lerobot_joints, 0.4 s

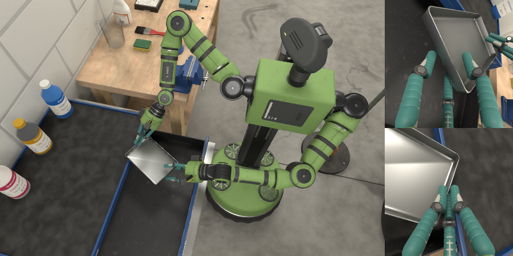R joints 42 134 -90 136 -9 -25 -121, 283 -555 992, 67 -39 -64, 23 -71 67, 7. L joints 63 -19 -88 66 -107 25 63, 369 -395 969, 1 -91 -41, -26 -40 88, 48. Torso joints 746. Camera 753 -216 2014, -50 -11 -86, -23 97 1
{"right_j1.pos": 42.4, "right_j2.pos": 134.0, "right_j3.pos": -90.0, "right_j4.pos": 136.3, "right_j5.pos": -8.7, "right_j6.pos": -25.3, "right_j7.pos": -120.5, "right_grip.pos": 7, "left_j1.pos": 62.6, "left_j2.pos": -19.3, "left_j3.pos": -87.5, "left_j4.pos": 65.7, "left_j5.pos": -107.5, "left_j6.pos": 24.5, "left_j7.pos": 63.1, "left_grip.pos": 47, "t1.pos": 746.2}

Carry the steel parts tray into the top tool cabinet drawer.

{"right_j1.pos": 41.4, "right_j2.pos": 133.7, "right_j3.pos": -89.3, "right_j4.pos": 135.7, "right_j5.pos": -7.8, "right_j6.pos": -24.5, "right_j7.pos": -120.6, "right_grip.pos": 0, "left_j1.pos": 62.6, "left_j2.pos": -19.4, "left_j3.pos": -87.5, "left_j4.pos": 65.4, "left_j5.pos": -107.2, "left_j6.pos": 24.5, "left_j7.pos": 62.7, "left_grip.pos": 4, "t1.pos": 746.0}
